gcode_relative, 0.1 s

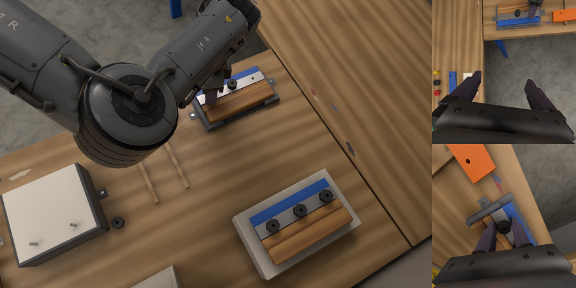R 422 -313 908, 0 0 -100, 34 94 0, 35. L 529 -16 1107, 13 -40 -91, -96 18 -21, 94. Base. Camera 225 -660 1552, 21 30 -93, 89 -46 5

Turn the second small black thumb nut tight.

T1 G91 G1 X-0.7 Y0.0 Z0.2 A0.0 B0.0 C11.3 S35.0
